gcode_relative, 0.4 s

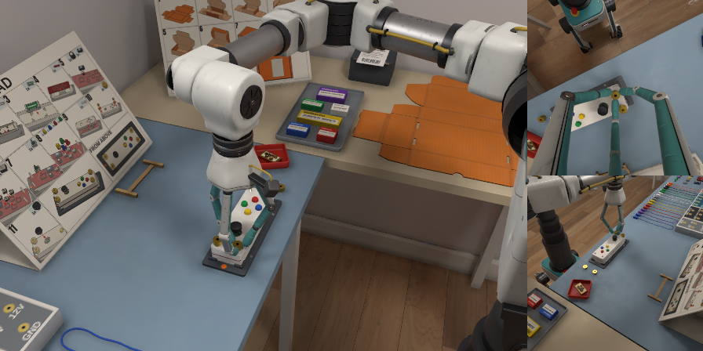R 473 41 854, 0 0 -100, 79 62 0, 16, tips 0 -14 200, 13 8 200, -12 7 200. Base. Camera 197 564 1470, 31 -72 -62, -92 -40 1

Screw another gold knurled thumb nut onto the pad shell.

G91 G1 X0.9 Y-0.2 Z-0.7 A-0.3 B-0.3 C-22.9 S0.0
M100 (thumb) 0.0 9.9 -3.3
M100 (index) -11.7 -7.2 -4.5
M100 (middle) 12.4 -7.1 -5.1
